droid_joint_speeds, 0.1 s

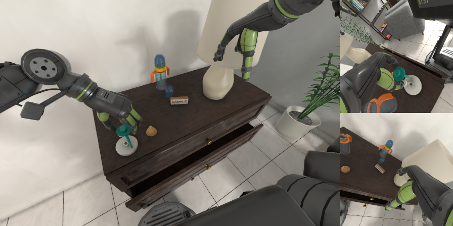R joints 125 70 -74 122 -83 102 -127, 360 -281 291, -1 1 -100, 100 0 -1, 96, tips 15 -12 123, 23 106 124, 6 106 125, -10 40 66, -21 39 60. L joints 91 38 -75 109 117 -74 -37, 364 42 133, 1 0 -100, 32 95 0, 49, tips 15 -15 125, 24 -79 126, 6 -79 125, -10 -40 66, -22 -39 60. Torso joints 407. Base. Camera 98 -25 456, 65 -21 -73, -30 -95 0

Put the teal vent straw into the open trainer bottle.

[0.00, 0.00, 0.00, 0.00, 0.00, 0.00, 0.00, 0.00, 0.000, 0.000, 0.000, 0.000, 0.000, 0.000, 0.000, 0.000, 0.000, 0.000, 0.000, 0.000, 0.000, 0.000, 0.000, 0.00, 0.00, 0.00, 0.00, 0.00, 0.00, 0.00, 0.57, 0.001, -0.022, 0.001, 0.000, 0.027, 0.000, 0.000, 0.026, 0.000, 0.000, 0.000, 0.000, 0.000, 0.000, 0.000, 0.000, 0.000, 0.000, 0.00]
